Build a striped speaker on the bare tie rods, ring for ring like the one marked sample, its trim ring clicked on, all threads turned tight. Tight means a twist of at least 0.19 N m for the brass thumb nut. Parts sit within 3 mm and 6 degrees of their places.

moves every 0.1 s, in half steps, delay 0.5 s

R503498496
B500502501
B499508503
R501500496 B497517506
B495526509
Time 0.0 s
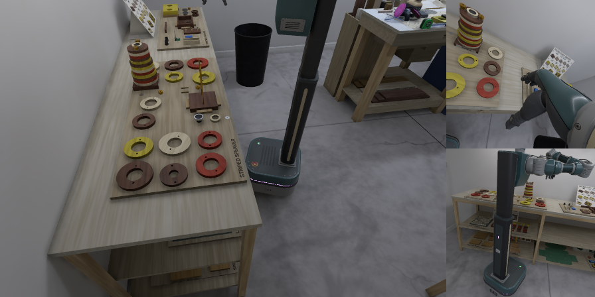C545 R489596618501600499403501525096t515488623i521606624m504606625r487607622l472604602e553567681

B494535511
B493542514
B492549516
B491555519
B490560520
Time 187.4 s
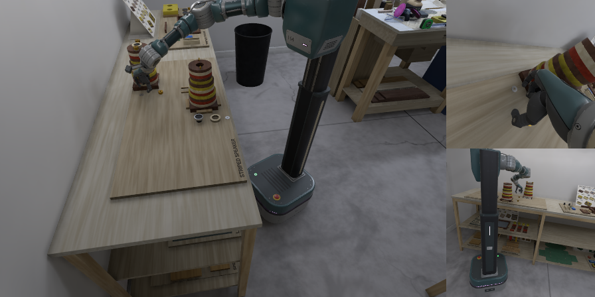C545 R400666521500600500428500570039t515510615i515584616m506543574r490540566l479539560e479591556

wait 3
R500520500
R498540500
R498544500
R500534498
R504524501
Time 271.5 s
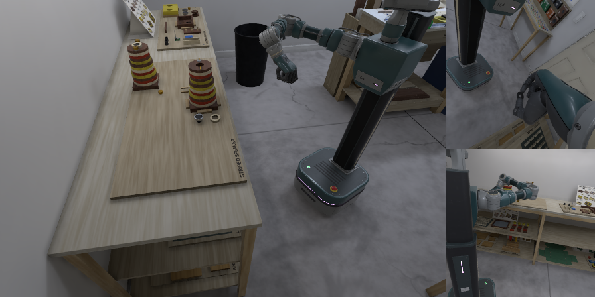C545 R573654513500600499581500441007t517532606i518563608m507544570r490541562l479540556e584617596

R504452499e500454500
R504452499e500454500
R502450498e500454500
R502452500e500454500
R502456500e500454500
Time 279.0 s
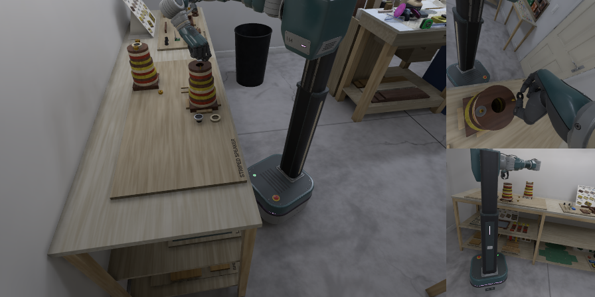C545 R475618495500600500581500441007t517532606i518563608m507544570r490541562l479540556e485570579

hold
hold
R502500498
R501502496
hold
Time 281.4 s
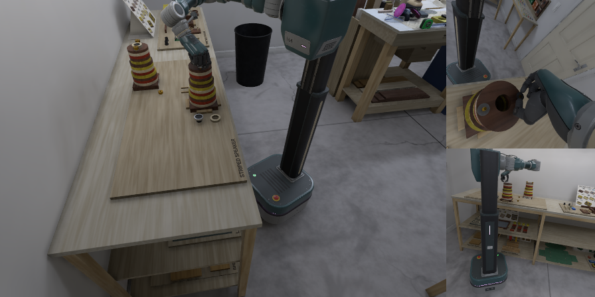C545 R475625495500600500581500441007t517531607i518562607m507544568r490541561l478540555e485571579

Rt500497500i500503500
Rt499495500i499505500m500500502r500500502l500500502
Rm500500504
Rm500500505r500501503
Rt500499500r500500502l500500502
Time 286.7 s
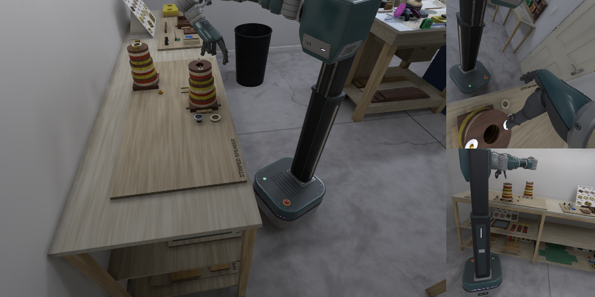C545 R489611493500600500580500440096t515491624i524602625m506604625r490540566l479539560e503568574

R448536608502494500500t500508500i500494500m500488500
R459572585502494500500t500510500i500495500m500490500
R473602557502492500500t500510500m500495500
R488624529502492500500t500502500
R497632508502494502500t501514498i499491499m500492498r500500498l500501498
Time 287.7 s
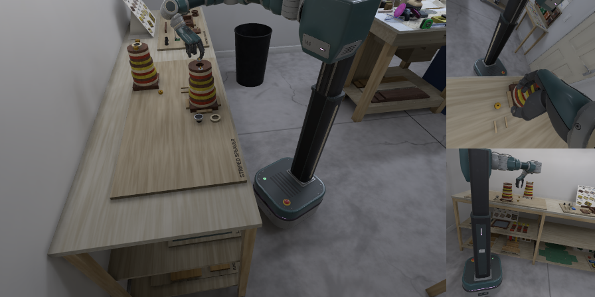C545 R466636540501600500586499449042t515516625i524573625m506574625r490540566l479539560e512575586

hold
hold
hold
hold
hold
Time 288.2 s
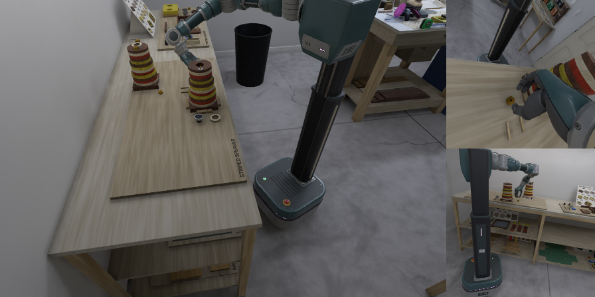C545 R466663540500600500587500451035t515522624i523572625m506573625r490540566l479540560e508581580

R502498500
R500498500
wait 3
R504516499
R502532498
R502536498
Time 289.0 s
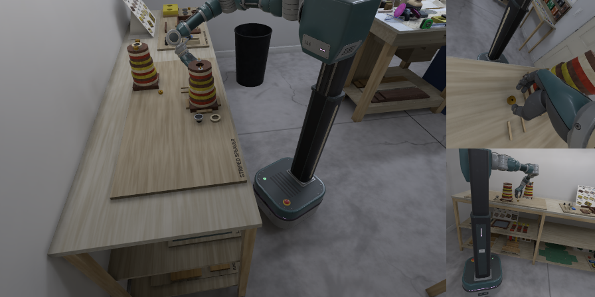C545 R465663540500600500587500451036t515522624i524573625m506573625r490540566l478539559e508582580

R502528498t500502500i500497500m500498500
R504524499t500508500i500495500m500492500
R504522499t500510500i500494500m500489500
R504514499t500503500i500494500m500495500
R502504500t500502500i500494500m500496500
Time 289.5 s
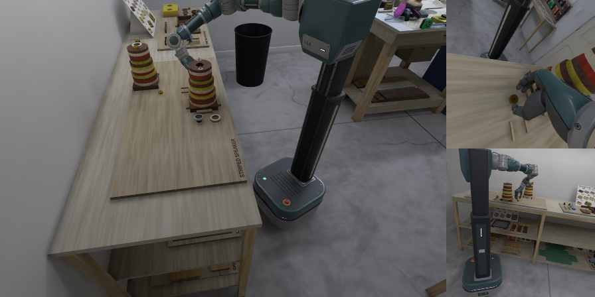C545 R465668540500600500587500451036t515522624i524573625m506573625r490540566l478539559e507583578

Rt500504499i499497499m500497499
Rt501517495i498492497m500491496r500500497l501501498
Rt503526490i498489495m500488494
Rt502524491r500500497l501500497
R504492499t503525491i498488496m499487495r500500497l500500498
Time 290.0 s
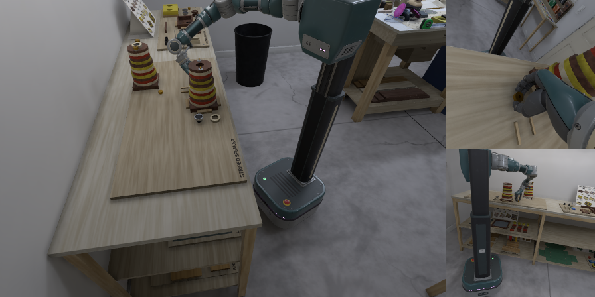C545 R465673540500600500587500451022t515528624i524566626m506565625r490540566l478539559e506585576

R504466499t502525490r500500497l500500498
R502436498r500500497l500500498
R503406496500498500500t502524491m500488495r500500497l501501498e513466520
R505390493t502522492i499488496l500501498e513464520
R506378487500496500500r500501497l500501498e512466518
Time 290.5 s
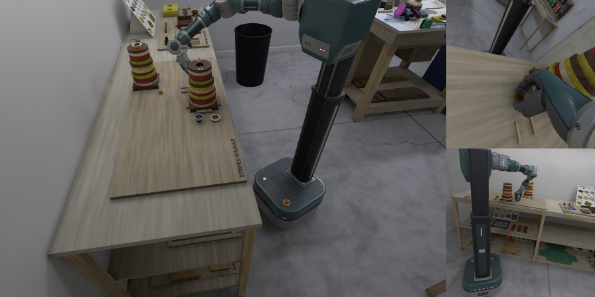C545 R465673540500600500587500451016t515532623i524563624m506563624r490540563l479539557e506586576

R508376485
R508374485502496498500t502521492i498489497l500501498
R509376481502496498500t501520493i498490497m500489495r499501499
R510378471500494500500t501518494m500490496
R514388458500494500500t501517494i499491497r499501499
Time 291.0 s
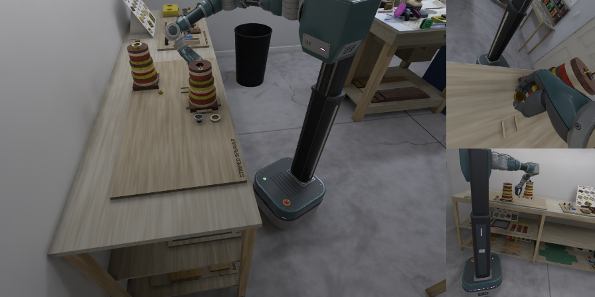C545 R466653539499600500588500452016t515532623i524563625m506563625r491540559l479540554e509579581

R524420431i499492497m500491496r500502499e479478475
R530458409502496498500t501516495e476480468
R526496419500496500500
R518520444t501519494i498491498m500490496
R512526475t502520493
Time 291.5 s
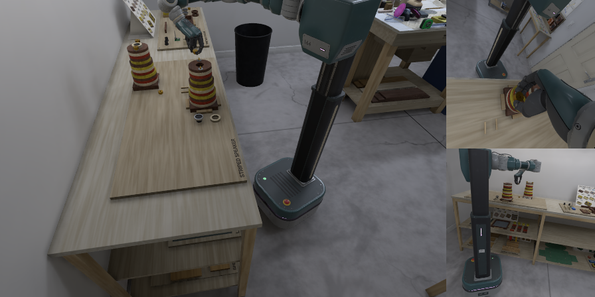C545 R467620533499600500590500456016t515531623i524563625m506563625r490541557l478542552e510573584

R507518493t502522492i498490497m499488495
R504508501t502521493
R504502499t502519494i499491497m499489496
Rt502518494m500490496
Ri499492497
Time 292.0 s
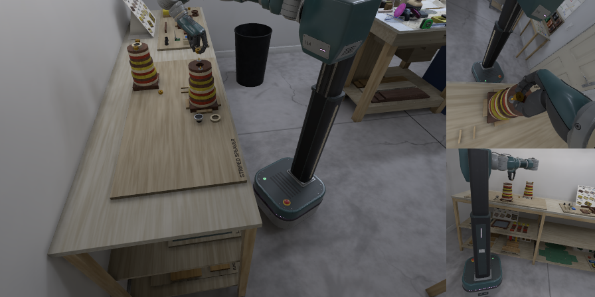C545 R472615515500600500591500458017t515531624i524563625m506563625r490543556l478542551e505570577

Rt501516495i498493498m500491497
R502504502t501515496i498494499m500492497
R501508504
R504508503t501514496i499494498
R504506499t501512496m500493497
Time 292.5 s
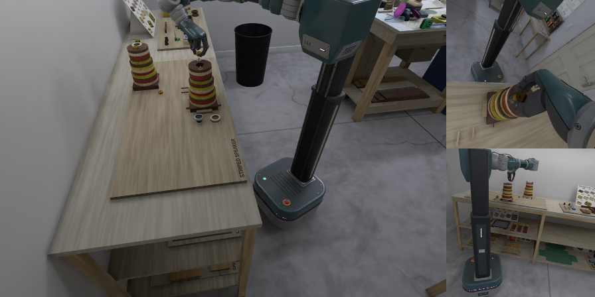C545 R473617515500600500591500458016t515531624i524562625m506562625r490543556l478542551e505570577

R505506495t501510497i500496498m500494497
R505506495t501509498
R504506499t501512497i499495499m500493497
R504506501t502516495i499494499m500491497
Rt502518494i499493498
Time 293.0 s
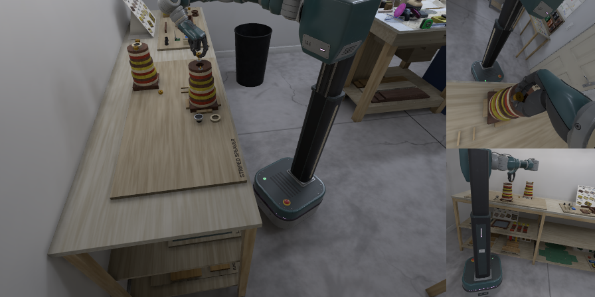C545 R472619515500600500591500458017t515531624i524563625m506563625r490543556l478542551e506571577

Rm499490497
Rt501516495m499491496
Rt501514496i499494499
Rt501513497i499495499m500492497
hold
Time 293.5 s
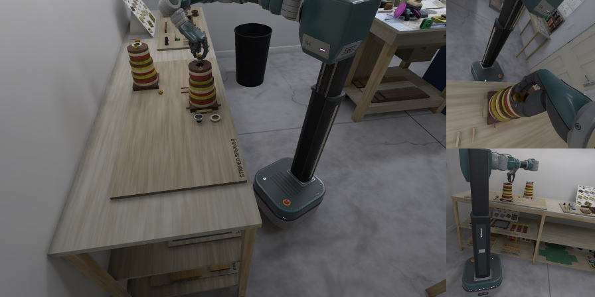C545 R473621515500600500591500458017t515530624i524563625m507562625r490543556l478542551e505571577

R502500498t501512497i499496499m500493498
R502504498t501510497i499497499m500494498
R504506501500512500500t501507498i499498499m500495498
R504502501500536500500t501505498i499499499m500496498r500500501
R504500501500566500500t501505499r500499502l500499501
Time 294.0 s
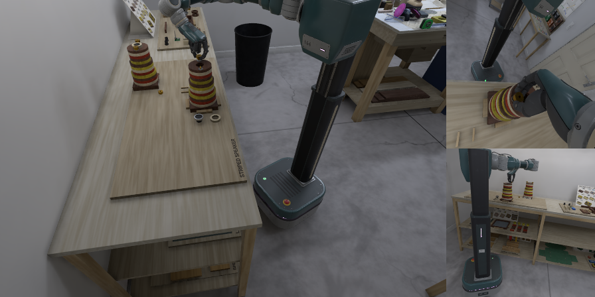C545 R473621515500600500591500458017t515530624i524562625m506562625r490543556l478542551e505571577

R504500501500590500500t501508498i500498500m500495498l500499502
R504500503500604502500t502513496i499496499m499493497l500500501
R504498503500610502500t503519494i499493498m499490496
R506500499498610502500t503517495r500501499l501501499
R507502495498606502500r500501498
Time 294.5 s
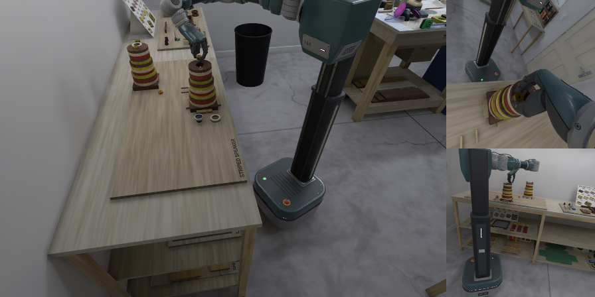C545 R473621515500600500582500443018t515529624i524563625m506562625r490543556l478542551e507572579

R507502495498600502500l500500499
R507502495500596500500l500500499
R507502497500592500500
R507502497500588502500
R507500497500588502500
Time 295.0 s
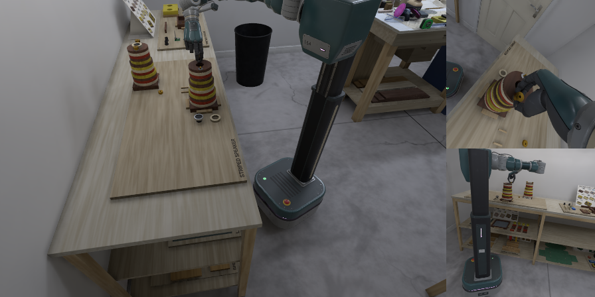C545 R473621515500600501502501400017t515531624i524562625m506562625r490542557l478541552e523574595

R505502497500590500500
R505502493500594500500t503515496
R505502491500598502500i499494499m500491497
R505502493500602502500t503514496
R505502495500608500500t504514496i499495499
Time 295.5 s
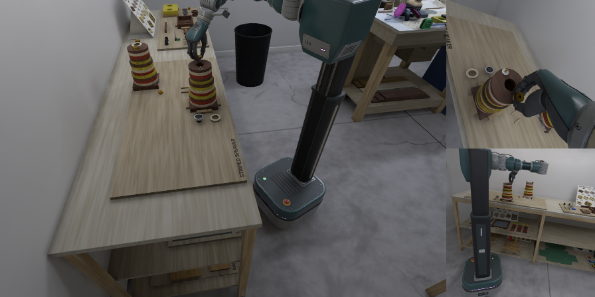C545 R473621515500600500427500432016t514531624i524562625m505563625r490543556l478542551e533575602

R505502495502610498500t504512497m500492497
R505502495502608498500t504509498i499496499m500493497
R505502495502590500500t503508498i499497499
R505502495502568500500t503506498m500493497
R505500497502538500500m500493498e482446471
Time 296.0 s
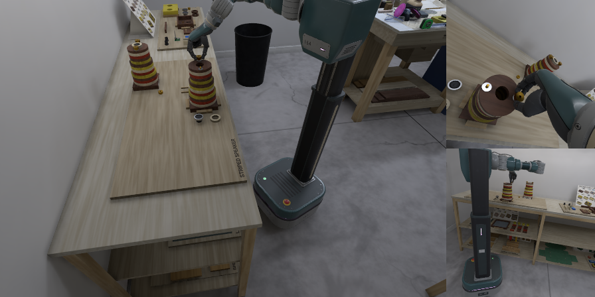C545 R473622515500600499401500513017t514531624i524563626m505563626r490543556l478542551e521575594

Rt502507498i499494498m500492497
R505500497500502498500t502512497i499492498m500490496
R505502497500500498500t502515496i499491498m500489496
Rt502511497i499493498m500491497
Rt501504499i500498499m500497499
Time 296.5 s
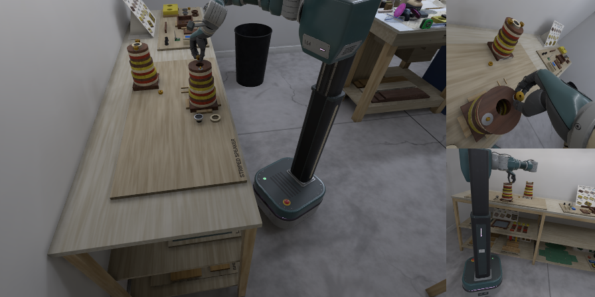C545 R473622514500600499439500580017t515532624i524564626m505564625r490543556l478542551e504574575

Rt500499500i500501500m500501500
Rt500498500i500502500m500502500
R503500496t500497500i499502500m500502500
Rt500497500i499502500m500502500
Rt500495500i500505500m500505500r500499501l500499501
Rt500495500r500498504l501498503
Rm501504499r500499504l501498505
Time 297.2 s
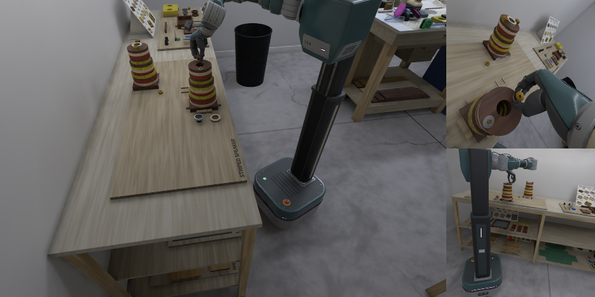C545 R473622514500600500442500581018t515531624i524565626m505564626r490543556l478542551e503569573

Ri500501500m501501500r500499507
Ri500499500m501499500
Rm500499500r500499505l500500502
R504498499500496500500r500500502
R504496501500476500500r500500502l500500502
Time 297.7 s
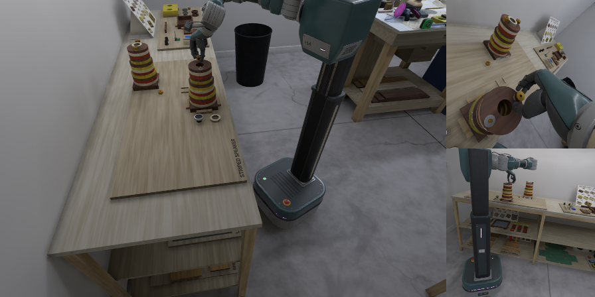C545 R473622514500600500441500581029t515526624i524570626m505570626r490542557l478541552e503569573

R504494503500450500500l500500502
R503494505500422500500
R504496501500402500500
R505498497500392500500
R505500495500388500500
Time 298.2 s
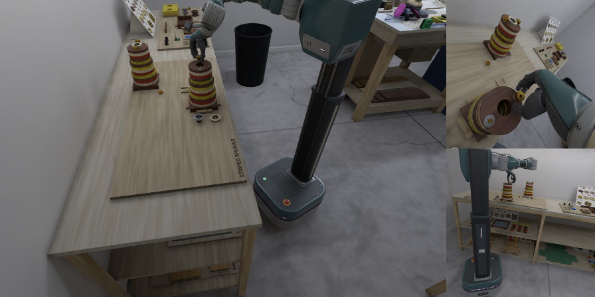C545 R473622514501600500441500580031t515524624i524570626m506570625r490540565l479539557e503569573

R504498499500394502500
R501498504498400502500
R501496504498404500500
R502498502498408500500
R500498498498410500500
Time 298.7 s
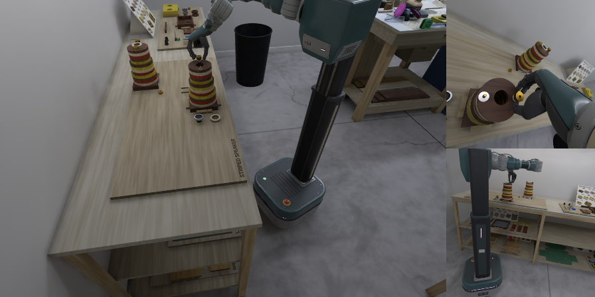C545 R473621514501600500402501522031t515524624i524570626m506570625r490540566l478539559e516572589

R500500498498412500500
R501498496498412500500
R500496498500408500500
R500494502500402500500
R500496502500396498500e441488459
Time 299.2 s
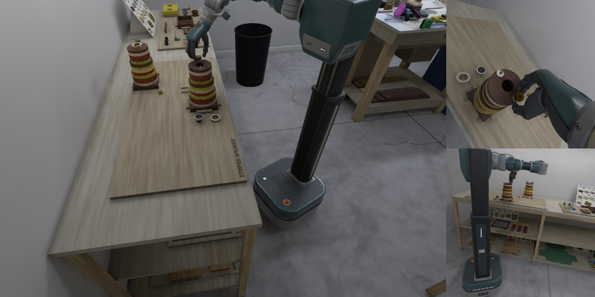C545 R473621515500600501423501436031t515524624i524570626m506570625r490540566l478539559e532575601

R502498500500392498500
R505502497500388500500
R505502497500388500500
R503500496502388500500t500503500i500494499m500495500
R504500499504388501500
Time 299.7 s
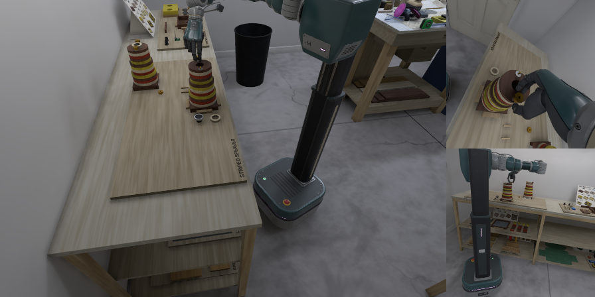C545 R473621515500600501495501400031t515524624i524570626m506570625r490540566l478539559e526574597

R504500499504398501500t500503501i500494500m500495500
R504500499502418498500t500503500i500497500m500495500
R504500501502446498500t500503500
R502500500504476501500t500505499i499497499m500498499
R502500500t502519494i498490497m500493496r500500497l500500499
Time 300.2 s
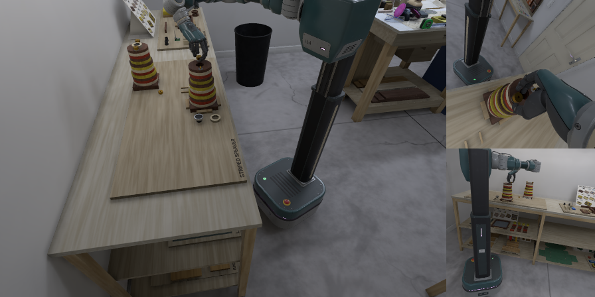C545 R472621515499600499581500441030t515524624i524569626m506570625r490540566l478539559e508573581

Rt503528489i498485495m500489494l501500497
R504500501500514500500t503525490i498486495
R504500501500536500500t502519494i498488496m499492497r500500497
R504500501500564502500t502517495i498489497m499493498l501501498
R504498501500590502500t503519494m499492498r500500497l500500498
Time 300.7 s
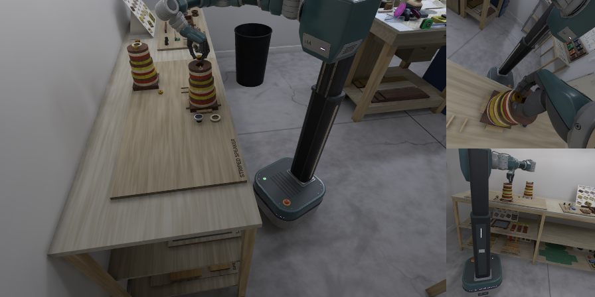C545 R473621514500600500600500499020t515528624i524564625m506562625r490540566l478539559e500574570

R504500503500606502500t503520493i498488496m500492497r500500497l500500498
R504500503498612500500i498489496l500500498
R506498503498612502500t504516495i498491497m500494497r499500497l500501498
R504498503500612502500t504514496i498492498m500495498l500501498
R506498501500610502500t504513496i498493498r500501498
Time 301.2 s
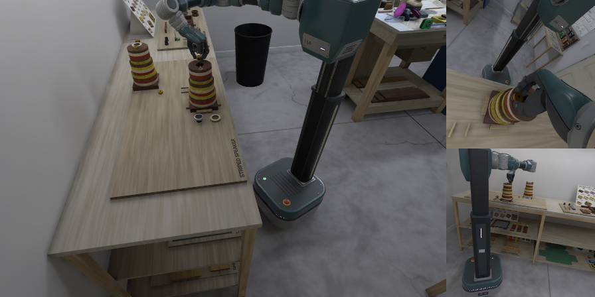C545 R472621515500600500597500475016t514530624i524562625m506561624r491540562l479539556e503574574

R507500497498606502500t504513497l500501499e569500551
R507502495498600502500t504512497m500495498l500501499e557504541
R507502497500596502500r499501499
R507502497500592502500
R508500499500588502500
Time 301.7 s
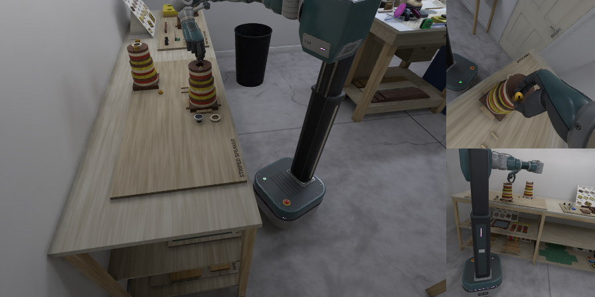C545 R472621515500600501532501405017t513530624i524562625m506562624r490540558l479540552e519574592

R506500499500588500500r500502499
R507502497500590500500
R507502493500594502500
R507502491500598502500t505513496i499491497m500494498e437502460
R505502493502604500500
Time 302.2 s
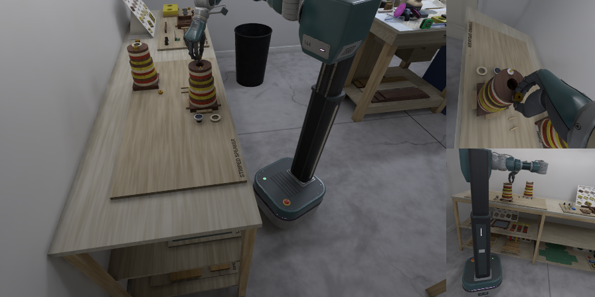C545 R472621515500600501446501416017t514530624i523562625m506562624r490542557l478542551e532574601

R505500495502608500500
R505500497502610500500
R505500497502608500500
R505500495502592500500
R503500494502568500500
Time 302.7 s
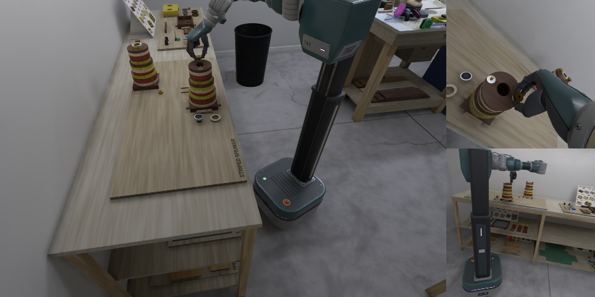C545 R473621515500600500401500484017t514531624i524563625m506563625r490543556l478542551e525574597

R503498496502538500500e482440471
Rt504514496i498489497m500493497
hold
R503498496500500500500
hold
